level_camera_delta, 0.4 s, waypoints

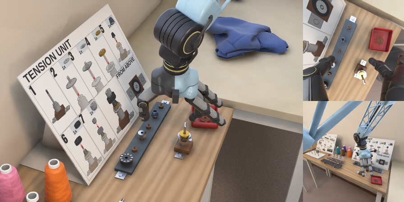R 64 708 938, -1 97 24, 100 0 1, 100, tips 0 -67 176, 30 124 157, 0 56 178, -30 124 157. Camera 778, 1 58 82, 100 -2 0

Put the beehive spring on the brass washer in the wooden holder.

R483505528522453505470t500514500i500500500m500481500r500499500
